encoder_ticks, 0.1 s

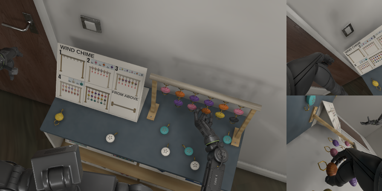R joints -9 46 9 88 -24 36 -4, 539 -429 938, 99 -16 -3, 17 95 27, 37, tips 13 14 105, 20 64 106, 5 64 105, -9 36 47, -18 35 43. L joints -9 124 33 107 108 -66 36, 478 308 1237, 0 0 -100, -100 0 0, 81, tips 13 10 103, 18 -89 104, 3 -90 105, -11 -90 102, -24 -88 86. Torso joints 722. Base. Camera -169 -264 2455, 44 7 -90, 15 -99 0
1944,2569,2155,3049,1771,2460,2001,37,13,14,105,20,64,106,5,64,105,-9,36,47,-18,35,43,1940,3460,2419,3267,3275,1295,2453,81,13,10,103,18,-89,104,3,-90,105,-11,-90,102,-24,-88,86,722,0,0,2048

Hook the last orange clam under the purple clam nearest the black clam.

1940,2568,2158,3050,1772,2462,2000,41,13,12,105,20,66,106,5,66,105,-9,36,47,-18,34,43,1940,3460,2419,3267,3274,1295,2453,81,13,10,103,18,-89,104,3,-90,105,-11,-90,102,-24,-88,86,722,0,0,2048
